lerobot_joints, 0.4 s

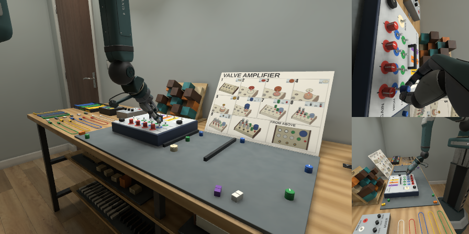R joints 18 63 115 -47 -46, 556 -174 92, 19 -51 -84, 96 29 3, 4, tips 15 33 124, 16 60 125, 6 45 62. Torso joints 818. Base. Camera -104 -406 266, 94 23 -23, 24 -97 -1
{"j1.pos": 17.9, "j2.pos": 62.7, "j3.pos": 115.0, "j4.pos": -47.2, "j5.pos": -45.8, "grip.pos": 5, "thumb_x.pos": 15.3, "thumb_y.pos": 33.1, "thumb_z.pos": 124.1, "index_x.pos": 15.7, "index_y.pos": 59.6, "index_z.pos": 125.4, "middle_x.pos": 6.3, "middle_y.pos": 45.2, "middle_z.pos": 62.5, "t1.pos": 818.0, "forward.pos": 0.0, "left.pos": 0.0, "turn_left.pos": 0.0}

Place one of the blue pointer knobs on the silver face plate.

{"j1.pos": 17.9, "j2.pos": 64.9, "j3.pos": 113.5, "j4.pos": -47.8, "j5.pos": -45.8, "grip.pos": 0, "thumb_x.pos": 16.2, "thumb_y.pos": 40.7, "thumb_z.pos": 122.2, "index_x.pos": 16.5, "index_y.pos": 53.4, "index_z.pos": 123.0, "middle_x.pos": 6.3, "middle_y.pos": 45.2, "middle_z.pos": 62.3, "t1.pos": 818.1, "forward.pos": 0.0, "left.pos": 0.0, "turn_left.pos": 0.0}
